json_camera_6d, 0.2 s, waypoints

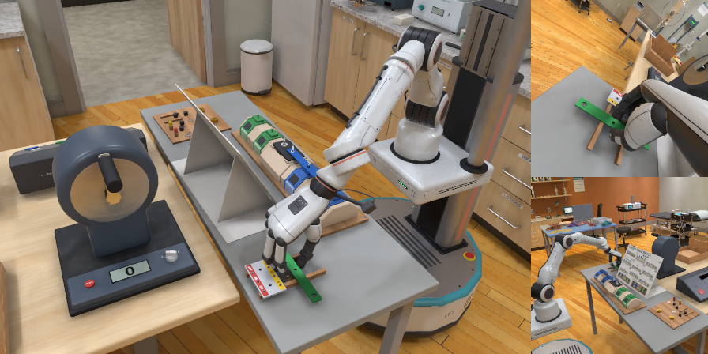R 64 208 1075, -1 81 59, -90 26 -36, 21, tips 21 44 176, 34 86 178, 9 86 178, -14 57 93, -30 56 84. Base. Camera 825, 2 -81 -59
{"arm": {"position": [0.064, 0.208, 1.075], "rotation": [0.446, 0.529, -0.722, -0.895, 0.256, -0.365], "gripper": 0.021, "thumb": [0.021, 0.044, 0.176], "index": [0.034, 0.086, 0.178], "middle": [0.009, 0.086, 0.178], "ring": [-0.014, 0.057, 0.093], "little": [-0.030, 0.056, 0.084]}, "base": [0.000, 0.000, 0.000]}

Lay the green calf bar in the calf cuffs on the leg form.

{"arm": {"position": [0.064, 0.208, 1.075], "rotation": [0.446, 0.529, -0.722, -0.895, 0.256, -0.365], "gripper": 0.005, "thumb": [0.022, 0.059, 0.172], "index": [0.033, 0.080, 0.176], "middle": [0.008, 0.081, 0.175], "ring": [-0.014, 0.057, 0.090], "little": [-0.029, 0.057, 0.080]}, "base": [0.000, 0.000, 0.000]}
